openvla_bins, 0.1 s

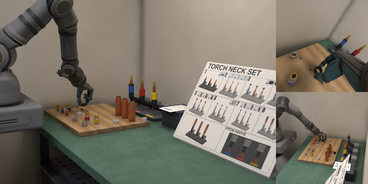R -237 48 1603, -19 92 36, 72 -12 68, 11, tips 13 21 105, 13 53 106, 5 37 57. Base. Camera 396, 1 -98 -18

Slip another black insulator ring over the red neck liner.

137 114 127 128 128 128 0 128 128 128 128 128 128 128 128 128 128 128 128
